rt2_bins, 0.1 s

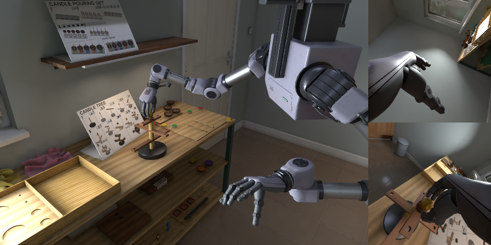R 574 -450 249, 0 -1 -100, 55 84 -1, 41, tips 14 19 124, 23 74 125, 5 74 125, -11 40 66, -27 38 59. L 315 365 310, 59 53 -61, -77 13 -62, 96, tips 15 12 123, 26 -105 124, 5 -106 125, -16 -106 122, -40 -102 103. Base. Camera 533 897 851, -10 -89 -44, -99 10 1

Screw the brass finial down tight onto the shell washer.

0 128 128 128 128 128 128 147 128 128 128 128 128 128 128 128 128 128 128 128 128 128 128 128 128 128 128 128 128 0 128 128 128 128 128 128 128 128 128 128 128 128 128 128 128 128 128 128
